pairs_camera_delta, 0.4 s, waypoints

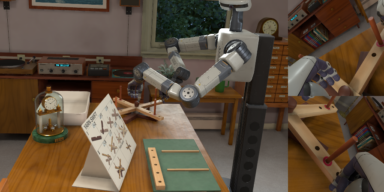R 127 34 2167, -4 95 30, -88 -18 44, 0, tips 21 44 81, 17 48 124, 7 44 75, -10 40 66, -23 38 60. L -39 10 2034, -5 95 30, 28 30 -91, 43, tips 15 -18 124, 21 -76 125, 4 -76 125, -13 -77 122, -28 -79 110. Base. Camera 747, 5 -95 -30

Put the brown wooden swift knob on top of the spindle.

R: position x=+0 y=+0 z=+0 thumb thumb_x=+0 thumb_y=+0 thumb_z=+0 index index_x=+0 index_y=-1 index_z=+0 middle middle_x=+0 middle_y=+0 middle_z=+0 ring ring_x=+0 ring_y=+0 ring_z=+0 little little_x=+0 little_y=+0 little_z=+1 | L: position x=+1 y=+5 z=-26 rotation rx=+0.0 ry=+0.0 rz=-0.1 grip=+1 thumb thumb_x=+0 thumb_y=+0 thumb_z=+0 index index_x=+0 index_y=+0 index_z=+0 middle middle_x=+0 middle_y=+0 middle_z=+0 ring ring_x=+0 ring_y=+0 ring_z=+0 little little_x=+0 little_y=+0 little_z=+0 | base forward=+0 left=+0 turn_left=+0.0
